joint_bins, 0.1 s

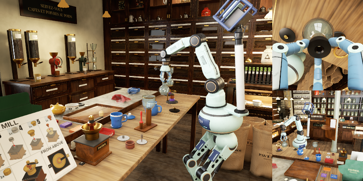R joints 63 12 99 10 64 68, 214 -403 245, 1 0 -100, -71 -70 -1, 44, tips 0 -27 145, 29 18 146, -24 15 145. Torso joints 240. Base. Camera 991 1306 536, -27 -94 -20, -96 28 0

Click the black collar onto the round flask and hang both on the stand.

137 124 130 128 132 119 52 128 128 128 128 128 128 128 128 128 128 128 128 128
